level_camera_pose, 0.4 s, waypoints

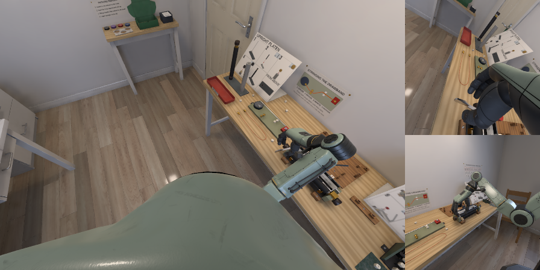R 402 671 359, 0 100 0, -12 0 99, 39, tips 19 26 148, 30 85 150, 8 84 149, -14 48 80. Base. Camera 801, 0 84 54, 100 0 0
R601668340500600500488500599039t500500500i500500500m500500500r500500500 B500500500

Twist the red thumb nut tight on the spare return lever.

R606660348500600500522500597045t500498500i500502500m500503500r500500499
